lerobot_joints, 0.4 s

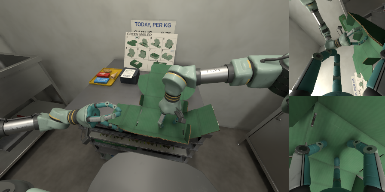R joints 107 17 -108 107 -104 87 152, 434 -26 867, 0 0 -100, 2 100 0, 59, tips 0 -37 147, 33 19 146, -32 19 146. L joints 46 83 -73 129 4 46 39, 340 170 985, 19 -97 15, 2 -14 -99, 73, tips 0 117 122, 7 -4 147, -7 -4 147. Torso joints 260. Base. Head 11 41. Camera 104 19 1303, 73 15 -66, 20 -98 0
{"right_j1.pos": 106.5, "right_j2.pos": 16.5, "right_j3.pos": -107.9, "right_j4.pos": 107.2, "right_j5.pos": -103.6, "right_j6.pos": 86.9, "right_j7.pos": 152.0, "right_grip.pos": 41, "right_thumb_x.pos": 0.0, "right_thumb_y.pos": -37.2, "right_thumb_z.pos": 146.6, "right_index_x.pos": 32.7, "right_index_y.pos": 19.0, "right_index_z.pos": 146.2, "right_middle_x.pos": -32.2, "right_middle_y.pos": 18.6, "right_middle_z.pos": 146.3, "left_j1.pos": 46.3, "left_j2.pos": 83.1, "left_j3.pos": -72.6, "left_j4.pos": 129.2, "left_j5.pos": 4.4, "left_j6.pos": 45.7, "left_j7.pos": 38.7, "left_grip.pos": 52, "left_thumb_x.pos": 0.0, "left_thumb_y.pos": 117.3, "left_thumb_z.pos": 122.1, "left_index_x.pos": 7.4, "left_index_y.pos": -4.1, "left_index_z.pos": 146.8, "left_middle_x.pos": -7.4, "left_middle_y.pos": -3.8, "left_middle_z.pos": 147.0, "t1.pos": 260.1, "forward.pos": 0.0, "left.pos": 0.0, "turn_left.pos": 0.0, "pan.pos": 11.4, "tilt.pos": 41.4}

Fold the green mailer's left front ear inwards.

{"right_j1.pos": 105.4, "right_j2.pos": 16.5, "right_j3.pos": -108.5, "right_j4.pos": 107.4, "right_j5.pos": -104.6, "right_j6.pos": 86.0, "right_j7.pos": 153.0, "right_grip.pos": 50, "right_thumb_x.pos": 0.0, "right_thumb_y.pos": -42.7, "right_thumb_z.pos": 148.1, "right_index_x.pos": 37.6, "right_index_y.pos": 29.5, "right_index_z.pos": 148.2, "right_middle_x.pos": -33.2, "right_middle_y.pos": 20.6, "right_middle_z.pos": 147.3, "left_j1.pos": 63.9, "left_j2.pos": 68.5, "left_j3.pos": -74.8, "left_j4.pos": 119.9, "left_j5.pos": -14.5, "left_j6.pos": 48.7, "left_j7.pos": 66.9, "left_grip.pos": 51, "left_thumb_x.pos": 0.0, "left_thumb_y.pos": 116.4, "left_thumb_z.pos": 122.2, "left_index_x.pos": 6.6, "left_index_y.pos": -3.8, "left_index_z.pos": 146.5, "left_middle_x.pos": -6.8, "left_middle_y.pos": -3.6, "left_middle_z.pos": 146.8, "t1.pos": 259.9, "forward.pos": -0.1, "left.pos": 0.0, "turn_left.pos": 0.0, "pan.pos": 11.4, "tilt.pos": 41.4}
